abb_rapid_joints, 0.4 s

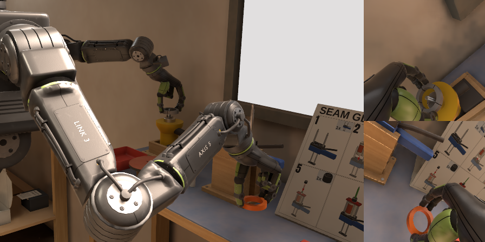R joints 6 48 1 114 38 -78 23, 456 -385 83, 0 -1 -100, 99 -11 0, 50, tips 15 11 125, 24 76 125, 5 77 125, -10 43 56, -22 42 51. L joints 78 36 -78 92 50 -74 57, 598 152 170, 1 1 -100, -100 0 -1, 51, tips 15 -14 125, 23 -80 126, 6 -80 125, -10 -40 61, -21 -39 55. Torso joints 431. Base. Camera -193 -981 465, 58 78 -24, 81 -59 4
T_ROB_R: MoveAbsJ [5.5,48.1,1.4,113.8,37.5,-77.6,23.0], vmax, fine, tool0;
T_ROB_R: g_MoveTo 50.1;
T_ROB_R: Set_thumb [14.9,11.5,124.7];
T_ROB_R: Set_index [23.6,76.0,125.4];
T_ROB_R: Set_middle [4.9,77.1,125.2];
T_ROB_R: Set_ring [-10.4,42.6,55.7];
T_ROB_R: Set_little [-22.1,42.2,50.8];
T_ROB_L: MoveAbsJ [78.5,36.3,-77.8,91.9,49.7,-74.1,57.2], vmax, fine, tool0;
T_ROB_L: g_MoveTo 51.0;
T_ROB_L: Set_thumb [15.1,-13.8,124.7];
T_ROB_L: Set_index [23.5,-80.0,125.7];
T_ROB_L: Set_middle [6.5,-79.6,125.4];
T_ROB_L: Set_ring [-9.7,-39.8,60.8];
T_ROB_L: Set_little [-20.9,-39.2,55.0];
Set_torso [431.3];
Set_base [0.0,0.0,0.0];

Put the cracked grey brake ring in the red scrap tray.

T_ROB_R: MoveAbsJ [5.4,48.1,1.5,113.9,37.5,-77.7,23.1], vmax, fine, tool0;
T_ROB_R: g_MoveTo 35.1;
T_ROB_R: Set_thumb [15.2,25.6,123.6];
T_ROB_R: Set_index [22.7,68.7,124.5];
T_ROB_R: Set_middle [4.9,70.5,123.5];
T_ROB_R: Set_ring [-10.7,42.8,55.4];
T_ROB_R: Set_little [-21.7,42.2,50.7];
T_ROB_L: MoveAbsJ [81.0,42.2,-76.2,100.4,55.3,-75.3,52.9], vmax, fine, tool0;
T_ROB_L: g_MoveTo 36.2;
T_ROB_L: Set_thumb [16.1,-26.2,122.6];
T_ROB_L: Set_index [23.2,-74.7,125.4];
T_ROB_L: Set_middle [6.5,-73.4,124.3];
T_ROB_L: Set_ring [-9.7,-40.3,58.1];
T_ROB_L: Set_little [-20.9,-39.7,52.5];
